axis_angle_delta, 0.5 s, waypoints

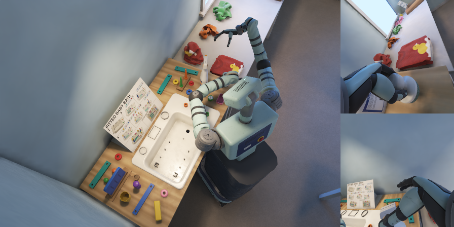R 550 -217 461, -30 83 -47, 94 35 0, 81, tips 12 -9 103, 18 88 104, 3 89 106. L 446 -216 157, 0 1 -100, -96 30 0, 20, tips 14 -22 104, 18 -56 104, 4 -54 105. Base. Camera -271 561 1597, 44 -18 -88, -51 -85 -8

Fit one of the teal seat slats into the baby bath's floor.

right position: 0.0 0.0 0.0; rotation: -0.27 -0.96 0.04 0.1; thumb: 0.0 0.0 0.0; index: 0.0 0.0 0.0; middle: 0.0 0.0 0.0
left position: 0.2 0.0 -2.4; rotation: -0.26 0.09 0.96 2.2; gripper: 0.5; thumb: 0.3 -2.8 -1.0; index: -0.1 2.1 -0.9; middle: 0.0 0.8 -0.3
base: 0.0 0.0 0.0
